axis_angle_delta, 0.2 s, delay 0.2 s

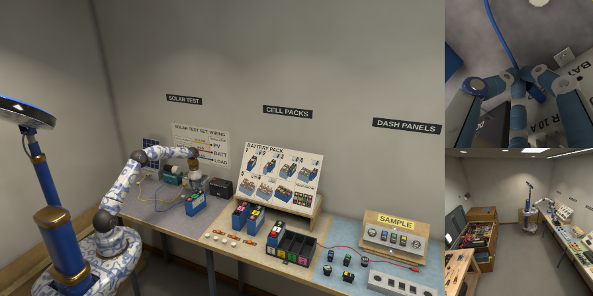R 623 -136 49, 0 0 -100, 94 35 0, 0, tips 0 -6 148, 10 5 148, -6 3 147. Base. Camera -690 -1102 1114, 78 45 -44, 48 -88 -6

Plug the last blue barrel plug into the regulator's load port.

position: 0.0 0.0 0.0; gripper: 1.8; thumb: 0.0 -1.2 -0.1; index: 0.4 0.3 -0.2; middle: -0.9 0.5 -0.1
base: 0.0 0.0 0.0
